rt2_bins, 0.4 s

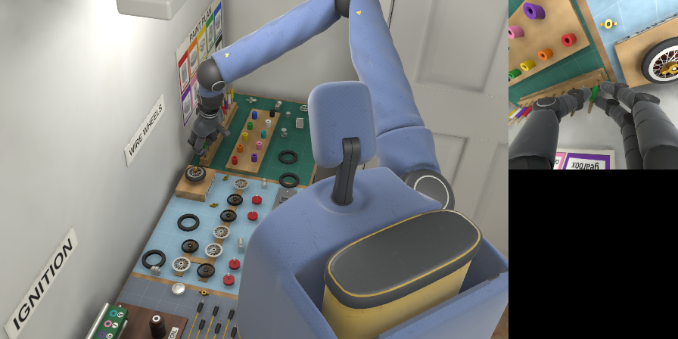R 799 -36 78, 34 -5 -94, -29 94 -16, 9, tips 0 -14 177, 15 21 178, -15 13 179. Base. Camera -551 519 1249, 66 -36 -66, -47 -88 1

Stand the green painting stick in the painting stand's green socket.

0 128 128 128 128 128 128 255 128 130 127 128 128 128 128 127 126 128 128 128
